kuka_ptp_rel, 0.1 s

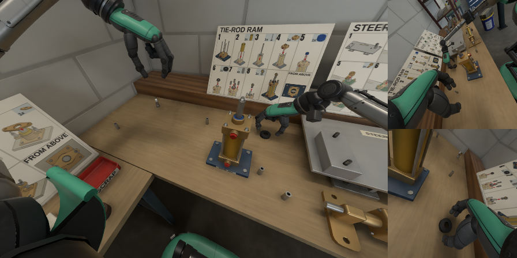R joints 82 31 -72 72 96 -63 -41, 607 -68 861, 1 -1 -100, 28 96 -1, 56, tips 15 11 124, 24 82 125, 6 83 125, -10 40 66, -21 39 60. L joints 132 77 -94 101 127 -87 -38, 437 290 1123, 1 -1 -100, -35 94 -1, 40, tips 15 -20 125, 23 -74 125, 6 -75 126, -10 -41 66, -22 -39 60. Torso joints 207. Base. Head 24 36. Camera 153 36 1257, 63 33 -71, 40 -91 -7

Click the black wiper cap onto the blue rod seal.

R: PTP_REL {A1 -0.29, A2 -0.13, A3 -0.03, A4 -0.30, A5 -0.06, A6 0.22, A7 -0.31}
R: GRIP(56.6)
L: PTP_REL {A1 -0.04, A2 -0.03, A3 -0.02, A4 -0.06, A5 -0.02, A6 0.02, A7 -0.06}
L: GRIP(39.9)
